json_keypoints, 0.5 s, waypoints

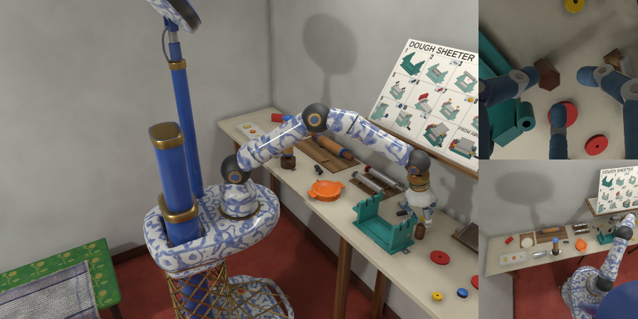R 585 -363 93, 32 1 -95, 53 -83 17, 41, tips 0 -29 146, 25 15 147, -25 15 147. Base. Camera -307 -1069 945, 29 81 -51, 92 -38 -7
{"arm": {"points": [546.7, -364.5, 207.2, 568.3, -338.0, 88.1, 601.0, -388.9, 98.6], "thumb": [0.0, -28.7, 146.4], "index": [24.6, 14.5, 146.8], "middle": [-24.8, 14.7, 146.9]}, "base": [0.0, 0.0, 0.000]}

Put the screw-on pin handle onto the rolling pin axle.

{"arm": {"points": [550.9, -363.2, 172.4, 564.4, -340.1, 51.4, 598.1, -391.0, 61.3], "thumb": [0.0, -28.0, 146.3], "index": [24.8, 14.8, 146.9], "middle": [-25.1, 14.9, 147.0]}}
